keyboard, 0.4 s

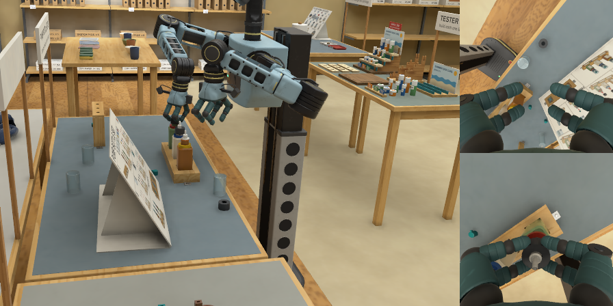R -178 601 1875, -12 99 1, 33 3 94, 12, tips 19 -15 108, 19 13 108, -19 14 108, -19 -14 108. L -31 479 1504, 0 100 0, -56 0 -83, 33, tips 19 25 109, 19 -25 109, -19 -24 109, -19 25 109. Base. Camera 728, 2 35 94, 100 -5 0

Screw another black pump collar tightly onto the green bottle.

R> d2 w1 e50 x12 index 0 -1 -1
